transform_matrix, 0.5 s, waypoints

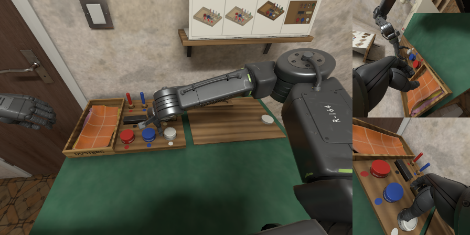R 491 -10 886, 0 0 -100, 95 31 0, 73, tips 13 -3 104, 18 82 106, 4 82 105, -11 82 102, -23 82 89. L 455 300 1001, 28 -2 -96, 9 100 1, 19, tips 16 -28 105, 18 -60 105, 3 -60 105, -10 -61 102, -23 -62 92. Base. Head -12 46. Camera 133 -14 1296, 68 -14 -72, -20 -98 0
right matrix: -0.309 0.951 -0.002 0.491 0.951 0.309 -0.004 -0.010 -0.003 -0.003 -1.000 0.886; gripper: 0.073; thumb: 0.013 -0.003 0.104; index: 0.018 0.082 0.106; middle: 0.004 0.082 0.105; ring: -0.011 0.082 0.102; little: -0.023 0.082 0.089
left matrix: -0.956 0.091 0.279 0.455 0.089 0.996 -0.021 0.300 -0.279 0.005 -0.960 1.001; gripper: 0.019; thumb: 0.016 -0.028 0.105; index: 0.018 -0.060 0.105; middle: 0.003 -0.060 0.105; ring: -0.010 -0.061 0.102; little: -0.023 -0.062 0.092
base: 0.000 0.000 0.000
head: -0.202 0.801

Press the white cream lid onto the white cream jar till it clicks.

right matrix: -0.250 0.968 0.000 0.486 0.968 0.250 -0.009 -0.198 -0.008 -0.002 -1.000 0.886; little: -0.023 0.081 0.089
left matrix: -0.956 0.091 0.280 0.455 0.089 0.996 -0.020 0.299 -0.280 0.006 -0.960 1.001; gripper: 0.018; index: 0.018 -0.060 0.106
